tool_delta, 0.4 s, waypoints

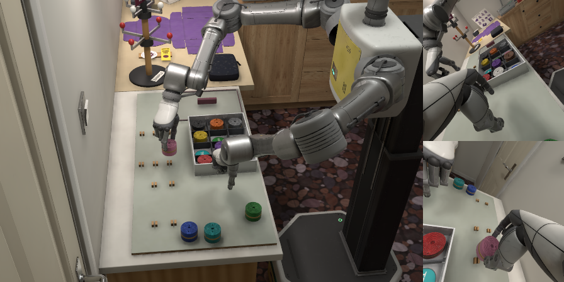R -141 1096 1373, -1 100 0, -38 0 -92, 30, tips 13 17 134, 16 79 135, 7 48 68, -11 45 61. L 56 1120 1225, 1 100 0, 32 0 -95, 39, tips 12 -12 134, 16 -89 136, 7 -47 80, -11 -43 71. Base. Camera 1217, 0 62 78, 100 0 0

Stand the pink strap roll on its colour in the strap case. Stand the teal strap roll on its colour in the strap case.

R563415500500501457485t500518497i502483496m500500500r500501500 L446581501500500465499t500500500i500499500m500500500r500500500 B500500500
